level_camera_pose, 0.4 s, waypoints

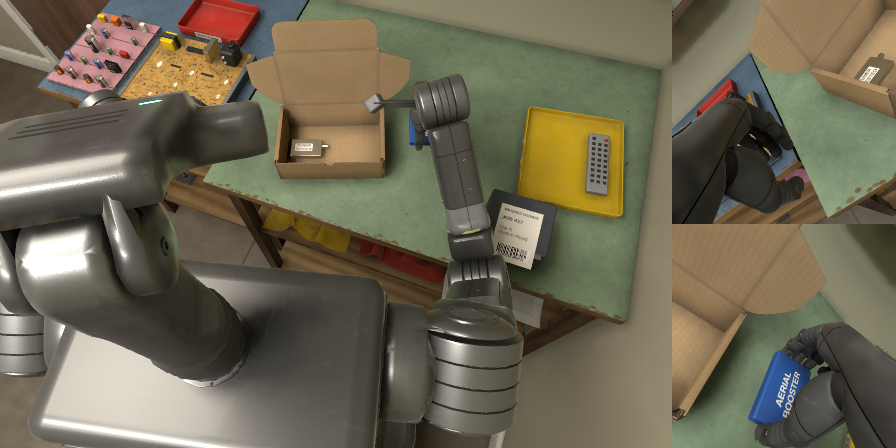R 112 726 557, 0 100 1, 7 -1 100, 77, tips 15 1 124, 21 92 125, 4 93 125, -12 93 121, -28 89 109. L -322 712 539, 3 100 6, -45 7 -89, 30, tips 15 -24 124, 21 -69 125, 4 -69 125, -12 -70 122, -28 -72 110. Base. Camera 1621, -7 90 43, 100 7 0
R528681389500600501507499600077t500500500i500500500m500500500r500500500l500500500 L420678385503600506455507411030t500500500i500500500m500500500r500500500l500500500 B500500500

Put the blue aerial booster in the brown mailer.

R491682397500600502503498600062t499527498i500485501m500493500r500496500l501501500 L419678385
